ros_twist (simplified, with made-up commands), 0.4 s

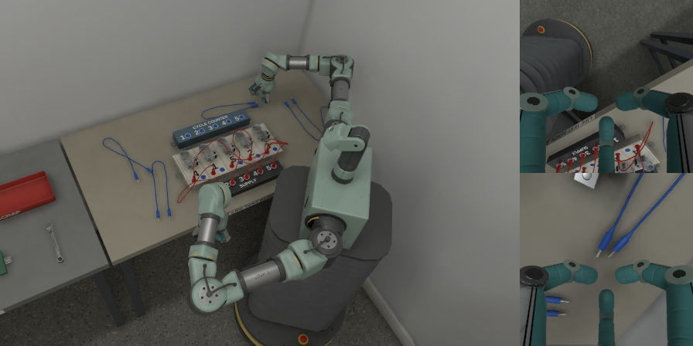R 351 -625 62, 10 -15 -98, 54 -82 18, 23, tips 0 -20 133, 17 10 133, -17 10 132. L 383 167 186, 0 0 -100, 81 58 0, 24, tips 0 20 133, 17 -10 132, -17 -10 133. Base. Camera 251 846 1540, 1 -58 -81, -98 -18 11

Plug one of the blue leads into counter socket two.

right_twist: {linear: {x: 0.025, y: 0.020, z: -0.039}, angular: {x: -0.02, y: -0.01, z: 0.02}}
right_gripper: {position: 0.023}
right_thumb: {thumb_x: 0.000, thumb_y: 0.000, thumb_z: 0.000}
right_index: {index_x: 0.000, index_y: 0.000, index_z: 0.000}
right_middle: {middle_x: 0.000, middle_y: 0.000, middle_z: 0.000}
left_twist: {linear: {x: 0.000, y: 0.000, z: 0.000}, angular: {x: 0.00, y: 0.00, z: 0.00}}
left_gripper: {position: 0.024}
left_thumb: {thumb_x: 0.000, thumb_y: 0.000, thumb_z: 0.000}
left_index: {index_x: 0.000, index_y: 0.000, index_z: 0.000}
left_middle: {middle_x: 0.000, middle_y: 0.000, middle_z: 0.000}
cmd_vel: {linear: {x: 0.000, y: 0.000}, angular: {z: 0.000}}
